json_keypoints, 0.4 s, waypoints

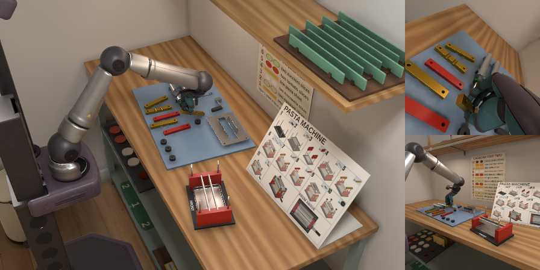R 589 122 65, 0 0 -100, 2 100 0, 14, tips 14 33 124, 22 62 126, 4 62 125, -12 60 121, -28 59 109. Base. Camera -47 -1334 1290, 33 68 -65, 90 -44 -1
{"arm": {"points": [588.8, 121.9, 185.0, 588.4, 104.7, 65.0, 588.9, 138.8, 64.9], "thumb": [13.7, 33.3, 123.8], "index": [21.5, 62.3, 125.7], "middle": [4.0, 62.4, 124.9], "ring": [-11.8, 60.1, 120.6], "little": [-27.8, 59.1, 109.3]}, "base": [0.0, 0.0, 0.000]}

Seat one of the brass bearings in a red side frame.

{"arm": {"points": [590.9, 125.4, 179.4, 590.8, 115.0, 59.4, 591.1, 135.5, 59.4], "thumb": [16.6, 46.3, 119.8], "index": [20.5, 50.3, 121.7], "middle": [4.2, 58.6, 123.6], "ring": [-12.5, 60.8, 120.8]}}
